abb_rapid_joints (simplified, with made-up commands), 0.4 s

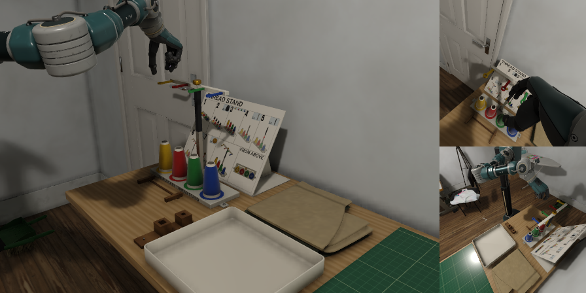R joints 57 91 -44 102 87 -62 32, 509 -431 1199, 9 24 -97, 97 -24 3, 44, tips 15 17 124, 24 76 125, 6 77 125, -10 40 66, -22 39 59. Torso joints 805. Base. Camera -473 -1095 1384, 84 41 -35, 43 -90 -2
MoveAbsJ [57.1,90.9,-44.3,102.2,86.8,-61.7,31.6], v10, fine, tool0;
g_MoveTo 44.2;
Set_thumb [15.0,17.4,124.3];
Set_index [23.7,76.5,125.5];
Set_middle [6.2,76.7,125.1];
Set_ring [-10.0,40.3,65.7];
Set_little [-21.6,38.9,59.5];
Set_torso [805.4];
Set_base [0.0,0.0,0.0];

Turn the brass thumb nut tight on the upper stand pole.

Stop;
